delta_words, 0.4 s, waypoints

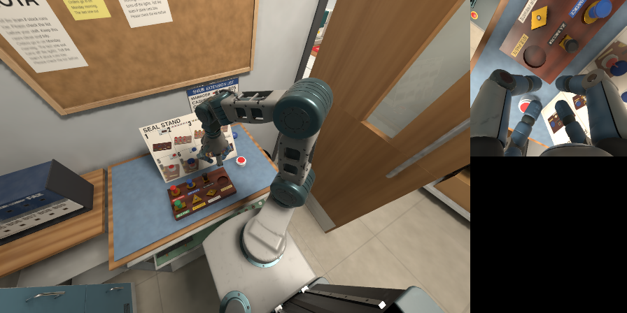R -83 569 429, -1 100 1, -35 -2 94, 34, tips 0 -26 157, 27 0 157, 0 27 157, -27 0 157. Base. Head -26 52. Camera 750, 0 79 61, 100 0 0

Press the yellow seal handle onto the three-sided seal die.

R right 10 up 10 away 73 tipaway 1 ccw 24 tipright 1 open 4t500498500i502500500m500502500r498500500
